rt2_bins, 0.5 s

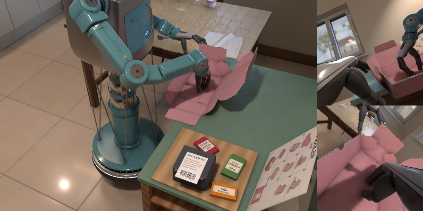R 438 8 819, -1 -12 -99, 13 98 -12, 22, tips 15 28 125, 21 65 125, 4 66 125. L 334 192 875, 64 -32 -70, -77 -19 -61, 90, tips 15 5 125, 21 -99 125, 4 -99 126. Base. Camera 832 -1138 1780, -36 66 -66, 89 46 -2

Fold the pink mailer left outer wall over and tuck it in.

0 128 128 128 128 128 128 177 128 128 128 128 128 128 128 128 128 147 98 138 114 140 145 15 128 128 128 128 128 128 128 128 128 128 128 128
